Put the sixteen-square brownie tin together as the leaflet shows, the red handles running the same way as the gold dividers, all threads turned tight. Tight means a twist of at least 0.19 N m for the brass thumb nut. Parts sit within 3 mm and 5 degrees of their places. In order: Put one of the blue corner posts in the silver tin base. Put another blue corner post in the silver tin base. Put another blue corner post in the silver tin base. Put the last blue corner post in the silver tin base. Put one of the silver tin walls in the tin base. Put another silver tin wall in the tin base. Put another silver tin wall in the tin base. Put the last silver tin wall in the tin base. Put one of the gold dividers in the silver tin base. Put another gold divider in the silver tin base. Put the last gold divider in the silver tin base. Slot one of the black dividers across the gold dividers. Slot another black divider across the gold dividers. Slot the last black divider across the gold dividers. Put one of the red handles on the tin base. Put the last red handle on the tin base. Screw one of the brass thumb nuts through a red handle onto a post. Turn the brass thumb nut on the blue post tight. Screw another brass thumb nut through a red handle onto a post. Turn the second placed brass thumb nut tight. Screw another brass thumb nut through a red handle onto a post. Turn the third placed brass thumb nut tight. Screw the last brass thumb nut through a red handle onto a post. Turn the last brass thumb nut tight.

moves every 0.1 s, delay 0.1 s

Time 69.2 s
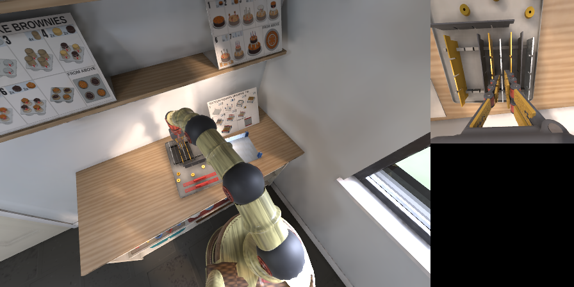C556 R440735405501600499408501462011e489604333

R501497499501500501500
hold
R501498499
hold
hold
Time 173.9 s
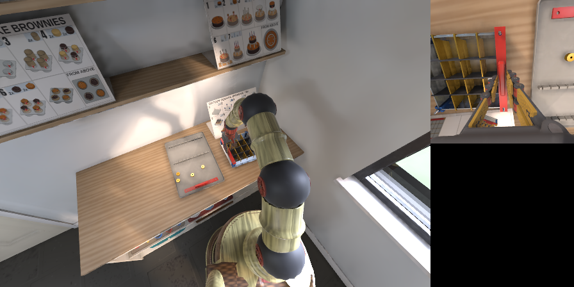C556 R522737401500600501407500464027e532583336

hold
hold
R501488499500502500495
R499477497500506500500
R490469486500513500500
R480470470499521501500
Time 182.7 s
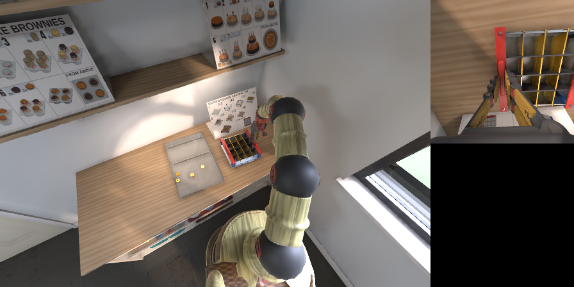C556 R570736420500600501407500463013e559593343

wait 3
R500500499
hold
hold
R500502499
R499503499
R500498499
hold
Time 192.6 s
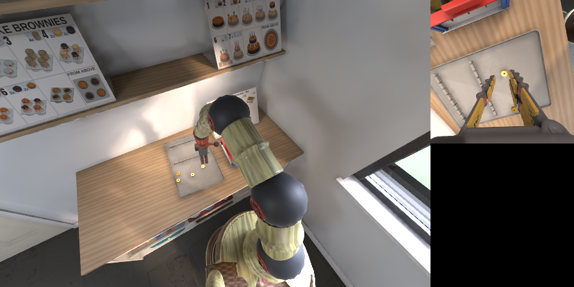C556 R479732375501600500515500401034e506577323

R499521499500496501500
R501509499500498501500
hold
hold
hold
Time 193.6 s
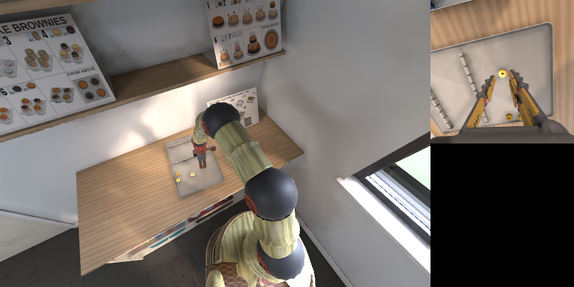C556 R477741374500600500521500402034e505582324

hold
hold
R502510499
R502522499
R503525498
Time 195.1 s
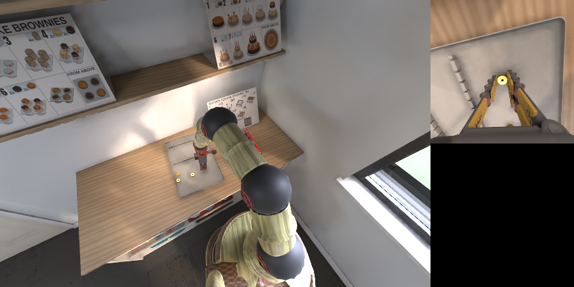C556 R478751374499600500521500402023e503589328

R501488499
R501477499
R501466500
R502462498
R502458499500498500500
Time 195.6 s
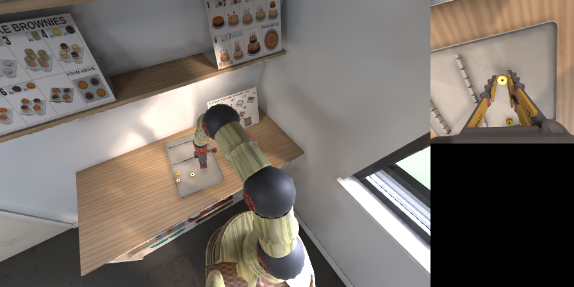C556 R478742374499600500521501402023e506580324

R507459499500494499500
R527467501500484499500
R549476503499473500500
R566486504499463500500
R572493504500457500500
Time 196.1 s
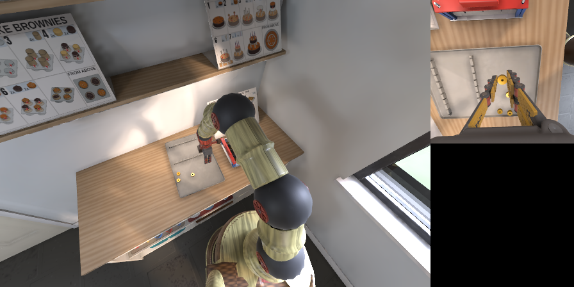C556 R492725375499600500548501412023e519568320

R573499503500455499500
R570502503500456499500
R561509502500463499500
R550514502500473499500
R532516501500483499500
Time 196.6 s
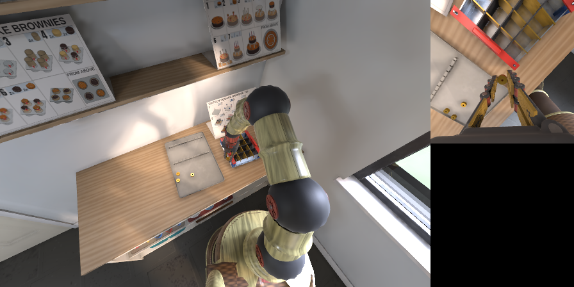C556 R525727377498600499594501467023e536568324

R515514501501491499500
R504508500501496499500
hold
hold
hold
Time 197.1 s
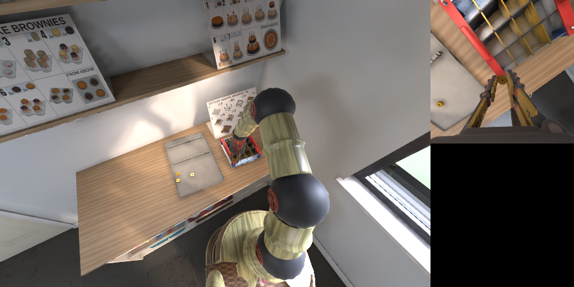C556 R531732377500600499598500479023e538571325

hold
hold
hold
R501498498
R501498498
hold
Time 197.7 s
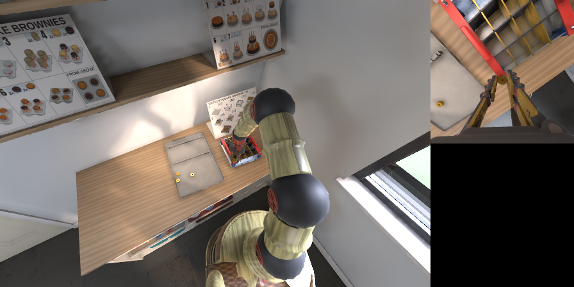C556 R531732377500600499598500479023e537571325

hold
R501500499
R501501499
R500502499
R500502500
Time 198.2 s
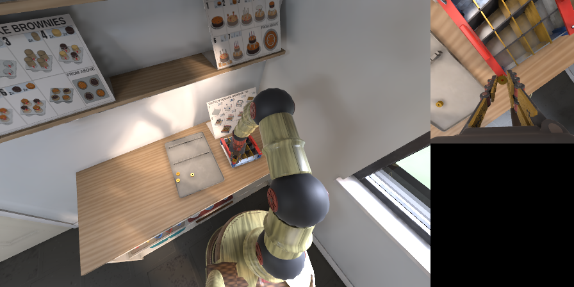C556 R531733377499600499598500479023e537572326

R501502500
hold
R501499499
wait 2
R501499498
hold
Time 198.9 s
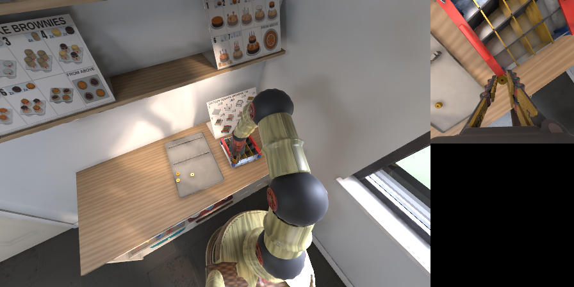C556 R531734377499600500598500479023e537572326

hold
R502499499
hold
R501501499
R501502499
R501502499
R501502499
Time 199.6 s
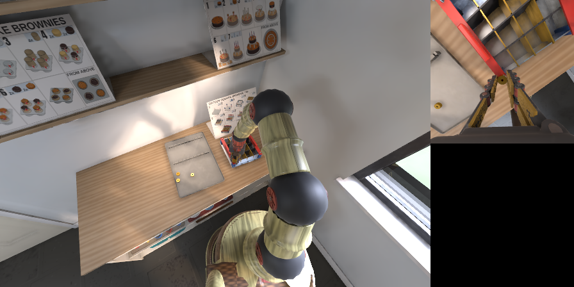C556 R531735377499600499598500479023e537573327

R501502499
hold
hold
R501500498500524500500
R501500498500549500500
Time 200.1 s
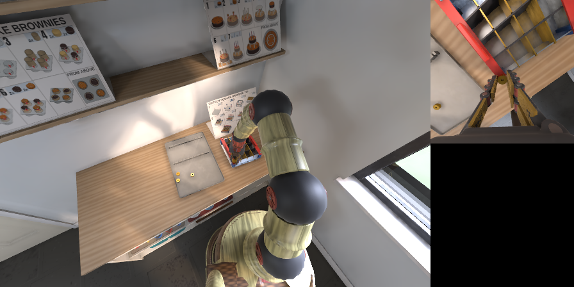C556 R531736377499600499597500476023e537574327

R501500498500560500500
R501500498499561500500
R501500498499562500500
R501500497500562499500
R500500497500561499500
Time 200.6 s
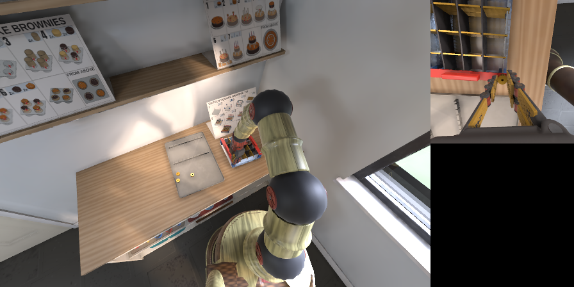C556 R531736377499600500525500403023e537574327

R500500497499561500500
R500500497500562501500
R500500498500562500500
R499500498500561500500
R499500498500561500500
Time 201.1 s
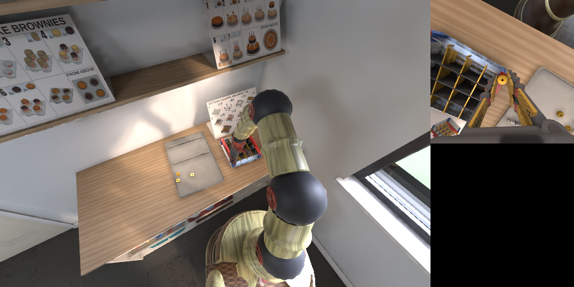C556 R531736377500600500426500433023e537574327

R499500498500562500500
R499500499500562500500
R499500499500561500500
R499499499500561500500
R499499499500562500500
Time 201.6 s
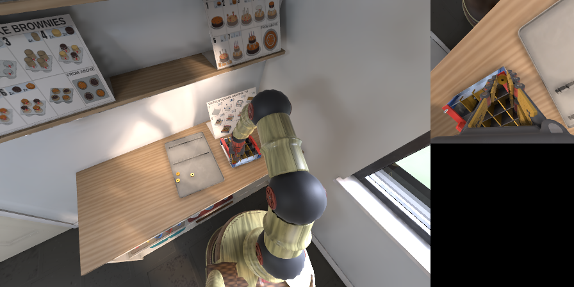C556 R531736377500600499406501535023e536574328

R499499500500562500500
R499499500500561500500
R500499500500561500500
R500499500500562500500
R500499500500562499500
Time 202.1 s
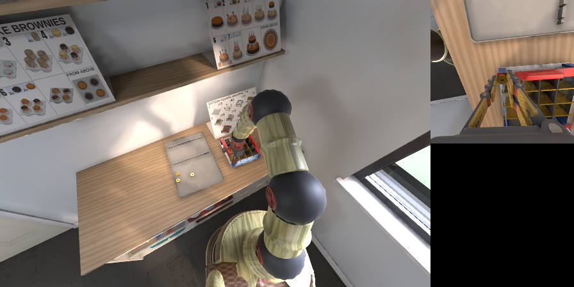C556 R531736377500600499489501599023e537574328

R500499500500561499500
R501499500500561500500
R501499500500561500500
R501500500500557500510
R501500500500536500508
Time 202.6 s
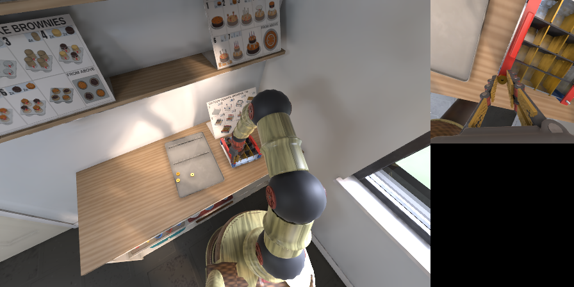C556 R531736377500600499584501555023e537574328

R501499499500514500500
hold
hold
R501499499
R501498499501496500500
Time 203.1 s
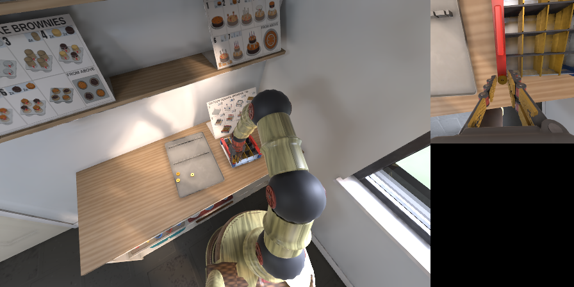C556 R531737377500600499594501535031e537574328

R501498499501475500500
R501498498500453500500
R501499498500442500500
R501499499500440501500
R501498499500439501500
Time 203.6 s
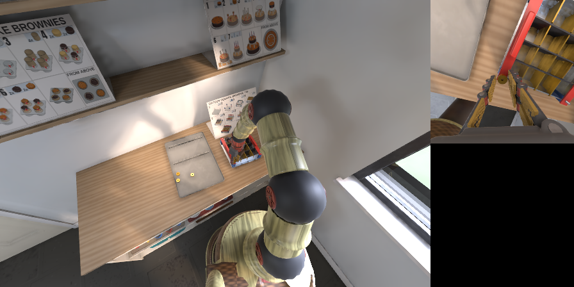C556 R531737377500600499552500585031e537574328

R501498499500439501500
R501498499500439500500
R501499499500439500500
R501499499500439501500
R501499499500440501500
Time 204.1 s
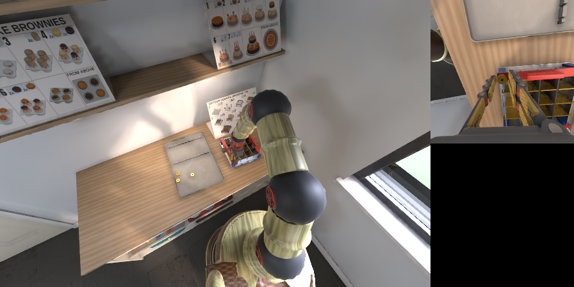C556 R531737377500600499447501585031e537574328

R501498499500440501500
R501498499500439500500
R501498499500439500500
R501499499500439501500
R501499499500439501500
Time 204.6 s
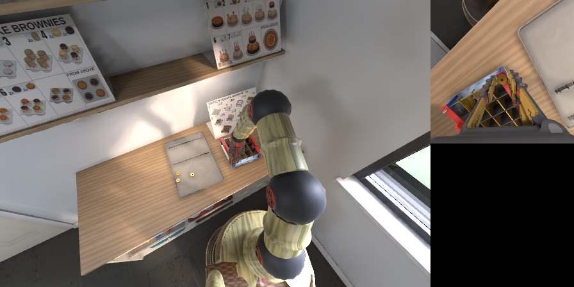C556 R531737377500600499400500492031e537574328

R501498499501440501500
R501498499501440500500
R501498499500439500500
R501499499500439500500
R501499500500439501500
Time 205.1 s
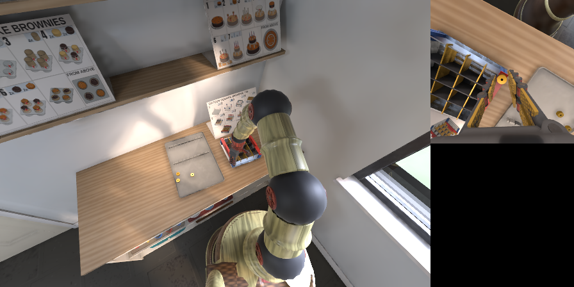C556 R531737377500600500461500408031e537574328

R501499499500439501500
R501498499500439500500
R501498499501440500500
R501498499501440501500
R501498499500439501500
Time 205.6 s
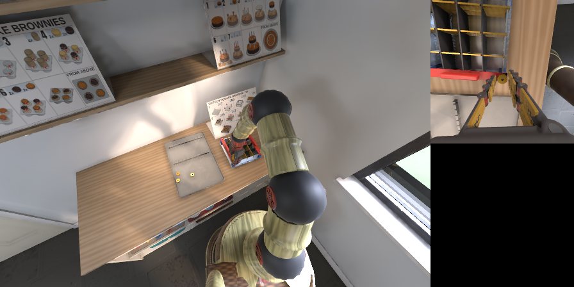C556 R531737377500600500564500423031e537574327

R501498499500443500487
R501499499500464500500
R501499499500486500500
hold
hold
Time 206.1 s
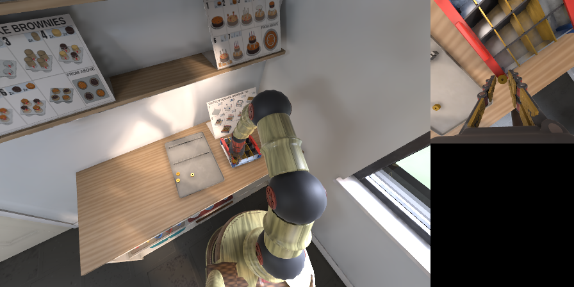C556 R531737377500600499598500479026e537574328

hold
hold
R501498499500500500493
R501498499500500500504
hold
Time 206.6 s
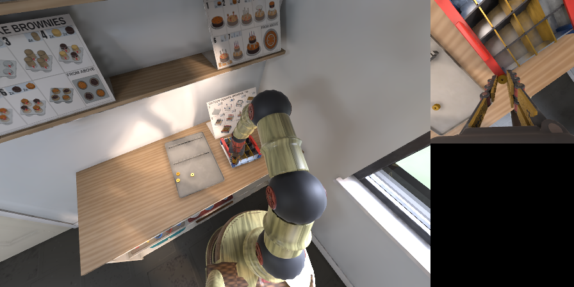C556 R531737377500600499598500478023e537574327

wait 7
R501497499
hold
hold
R501497499500524500500
R501497499500549500500
R501497498500560500500
R501497498500560500500
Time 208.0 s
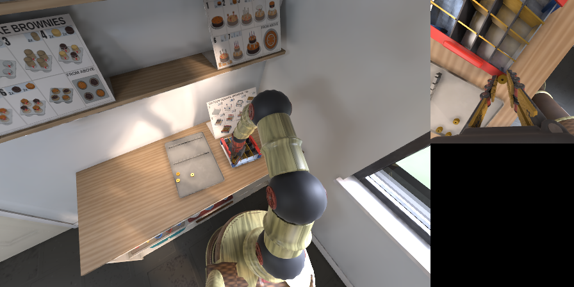C556 R531737376499600499572500430023e537574327

R501497498500561499500
R501497498500561499500
R501497498500561500500
R501497498500561500500
R501497498499561500500
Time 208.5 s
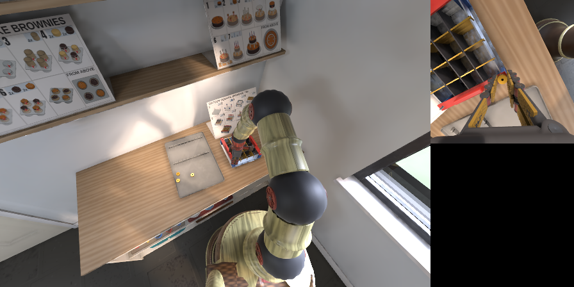C556 R531737376500600500471500404023e537574327

R500497498499561500500
R500497498500561500500
R500497498500560500500
R500497498500560500500
R500498498500561500500
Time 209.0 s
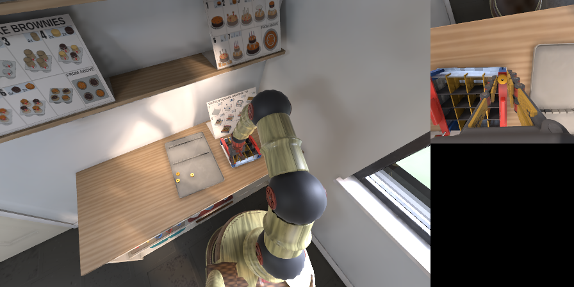C556 R531737376500600500402500482023e536574327

R500498498500561500500
R500498498500561500500
R500498498500561500500
R500498498500561500500
R500498499500561500500
